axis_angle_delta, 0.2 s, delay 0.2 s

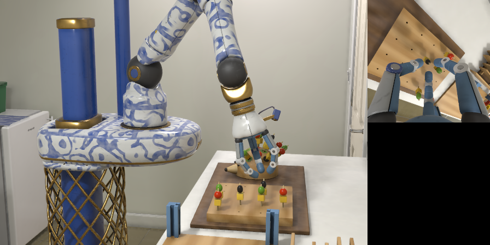R 455 -325 108, 31 -4 -95, 18 -98 10, 26, tips 0 -21 146, 18 10 146, -18 10 147. Base. Camera 558 -1656 503, -22 96 -20, 98 22 -1

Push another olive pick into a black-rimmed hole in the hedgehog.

position: 0.7 0.0 0.0; gripper: 2.6; thumb: 0.0 0.0 0.0; index: 0.0 0.0 0.0; middle: 0.0 0.0 0.0
base: -0.6 0.0 0.0
